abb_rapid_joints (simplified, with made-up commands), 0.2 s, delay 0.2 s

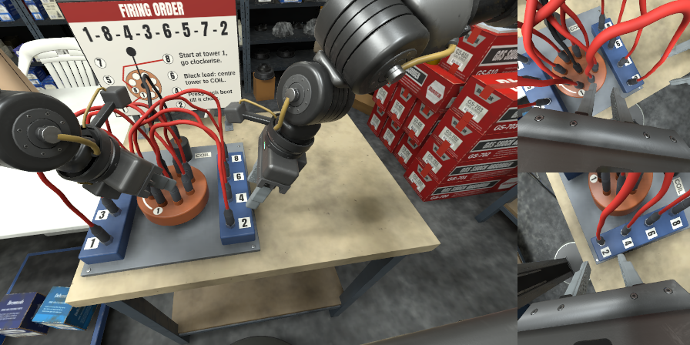R joints 123 25 -103 133 -50 10 126, 393 -54 173, 8 37 -92, 98 -21 0, 50. L joints 124 31 -96 142 -65 -2 165, 422 107 200, 39 -33 -86, -66 -75 -1, 27. Torso joints 668. Base. Head -10 48. Camera 126 -14 513, 66 -12 -74, -18 -98 0
T_ROB_R: MoveAbsJ [123.3,24.8,-103.3,132.7,-50.4,10.3,125.9], v10, fine, tool0;
T_ROB_R: g_MoveTo 49.9;
T_ROB_L: MoveAbsJ [124.4,30.5,-95.9,142.4,-64.8,-2.5,165.0], v10, fine, tool0;
T_ROB_L: g_MoveTo 26.8;
Set_torso [668.2];
Set_base [0.0,0.0,0.0];
Set_head [-10.5,47.6];

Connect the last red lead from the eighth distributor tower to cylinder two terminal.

T_ROB_R: MoveAbsJ [130.6,35.1,-101.8,132.6,-53.0,22.7,120.6], v300, fine, tool0;
T_ROB_L: MoveAbsJ [135.2,32.2,-90.4,134.3,-63.5,16.1,158.2], v300, fine, tool0;
T_ROB_L: g_MoveTo 49.7;
